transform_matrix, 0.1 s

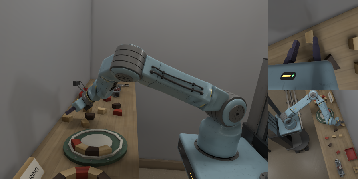R 678 -208 911, 75 -16 -64, -21 -98 0, 40. Camera 426 729 1315, -3 -96 -29, -100 1 8
matrix: 0.628 -0.210 0.749 0.678 -0.132 -0.978 -0.164 -0.208 0.767 0.004 -0.642 0.911; gripper: 0.040

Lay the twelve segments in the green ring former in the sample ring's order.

matrix: 0.629 -0.209 0.749 0.679 -0.132 -0.978 -0.162 -0.207 0.766 0.003 -0.643 0.909
